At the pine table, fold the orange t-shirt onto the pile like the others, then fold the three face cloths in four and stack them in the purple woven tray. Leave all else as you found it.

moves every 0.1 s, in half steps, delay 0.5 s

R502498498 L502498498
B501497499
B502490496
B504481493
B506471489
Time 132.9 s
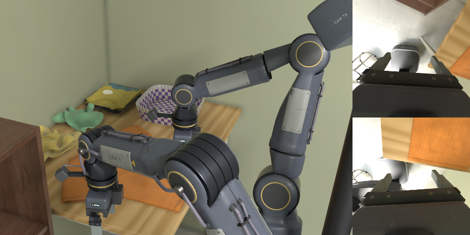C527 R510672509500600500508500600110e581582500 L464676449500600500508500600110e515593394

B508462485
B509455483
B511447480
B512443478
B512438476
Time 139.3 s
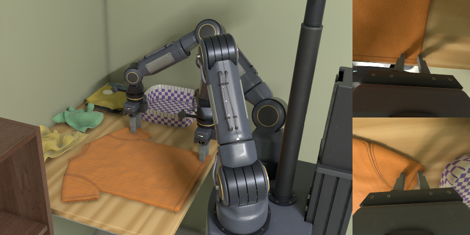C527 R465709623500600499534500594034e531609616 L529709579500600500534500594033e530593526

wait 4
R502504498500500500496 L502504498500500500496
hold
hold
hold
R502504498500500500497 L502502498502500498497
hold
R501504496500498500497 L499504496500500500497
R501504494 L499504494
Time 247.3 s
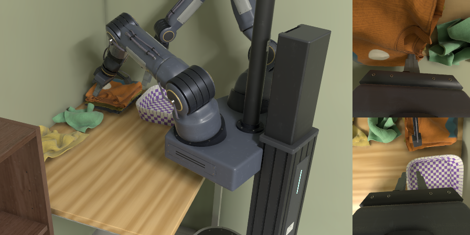C527 R473670646470595511534500594026e542555645 L417697670453587518465500406000e459602596

R506496497 L496486484
R506494497500500498500 L496472486
R506494497 L500460488
R506494497500500498500 L501452490
L501456494
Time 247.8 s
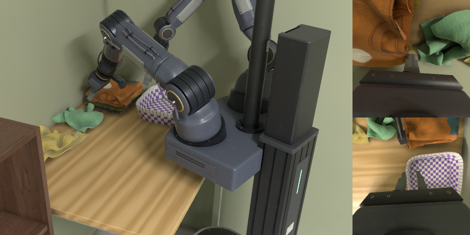C527 R475669646473596510534500594026e544555646 L413698662453587517465500406000e456599591

R502496498 L501466496
L501480496
R502498498
hold
hold
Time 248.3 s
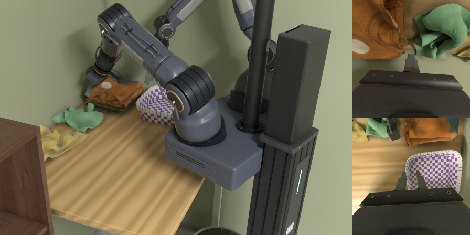C527 R476668645476597510534499594026e545555646 L412690658453587517465500406000e455592587

B500500501
B498501510
B494502525
B490503542
B487503555
B486503561
B486504564
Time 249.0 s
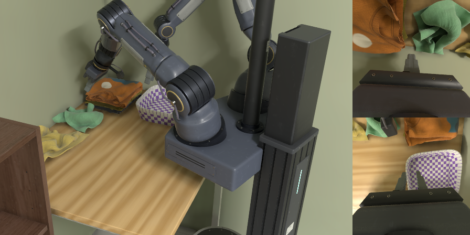C527 R476668645476597510534499594026e545555646 L412685658453587517465500406000e455589585

B487504559
B488503550
B491502536
B496501519
hold
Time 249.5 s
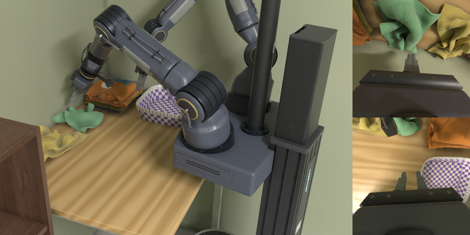C527 R467668626474597505518499598026e535555638 L402685627451587509482500402000e457589563

L500500502
hold
hold
hold
hold
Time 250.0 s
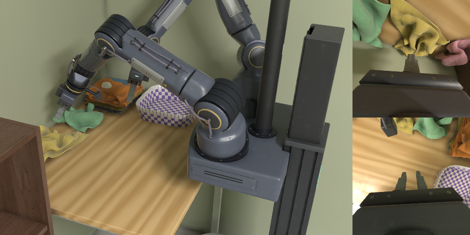C527 R462668606474597502502499600026e526555629 L397685597450587501498500400000e462589542

L502498500500500500510
R500500500500498500500 L502498498500498500506
R496502499500494500500 L501498494502494498507
R492504499502488498500 L503498490501488496500
R488506500501484496500 L502496486501484494503
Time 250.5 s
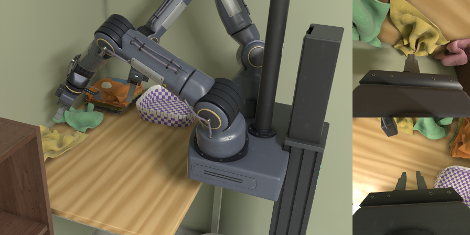C527 R462668606474597501502499600026e526555629 L397685597450587501498500400000e462589543

R482508500503480496500 L502496482501480492500
R478510501504476498503 L501496478503474490508
R474512499503472496500 L503498475505470489500
R472512500503470496500 L503496473505470489500
R470514500503466496500 L502496469502468488500
R470516500503466494500 L502496467502466488505
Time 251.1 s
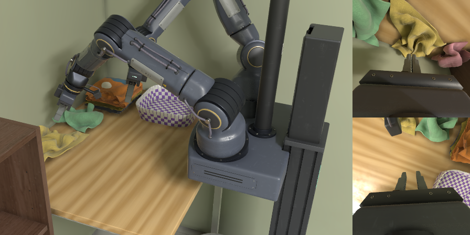C527 R460669606475597500495498600026e524557631 L397685596452588499504501400002e461589542

R468516500505466493500 L500498470504466487500
R466516500505466495500 L500498470504466487500
R464518501503466496500 L502498469504466487500
R466520500503468496500 L500496472507468489505
R468518500505470495500 L499496474507470491500
